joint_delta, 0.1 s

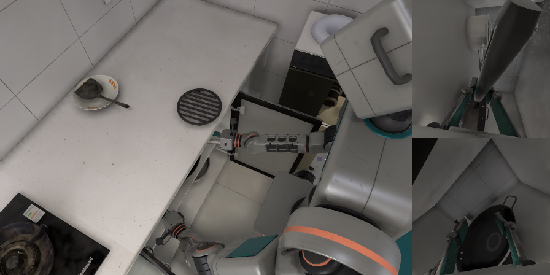R joints 4 -4 -14 75 5 11 17, 636 -114 197, 96 22 -15, 12 -85 -52, 70. L joints 49 16 -127 37 -48 -68 -91, 674 227 104, 93 -32 -16, 8 -25 97, 22. Torso joints 220. Camera 241 464 1333, 26 -44 -86, -88 -47 -3

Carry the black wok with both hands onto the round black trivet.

R542484526426494545487530 L500502501503501498499478
